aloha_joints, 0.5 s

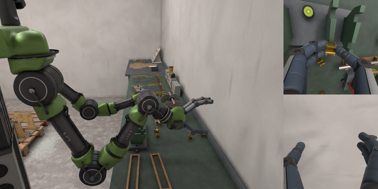R joints 25 15 132 0 -98 0, 603 -462 1260, 91 -42 -2, 2 -1 100, 117, tips 0 -67 146, 12 66 146, -12 67 146. L joints -19 35 69 -53 -96 -111, 670 140 974, 0 24 -97, 47 86 21, 14, tips 0 16 144, 12 -16 146, -12 -16 146. Torso joints 679. Base. Camera 66 -910 1600, 47 81 -35, 86 -51 -2
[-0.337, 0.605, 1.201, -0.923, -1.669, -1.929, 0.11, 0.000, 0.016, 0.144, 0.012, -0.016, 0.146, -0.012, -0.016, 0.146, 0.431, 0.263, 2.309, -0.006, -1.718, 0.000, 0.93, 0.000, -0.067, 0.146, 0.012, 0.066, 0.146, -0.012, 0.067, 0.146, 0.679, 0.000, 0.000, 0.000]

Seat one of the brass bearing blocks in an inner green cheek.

[-0.256, 0.645, 1.180, -0.714, -1.689, -1.994, 0.00, 0.000, -0.005, 0.135, 0.012, 0.003, 0.139, -0.012, 0.002, 0.139, 0.431, 0.263, 2.309, -0.005, -1.718, 0.000, 0.93, 0.000, -0.068, 0.146, 0.012, 0.067, 0.147, -0.012, 0.067, 0.146, 0.679, 0.000, 0.000, 0.000]
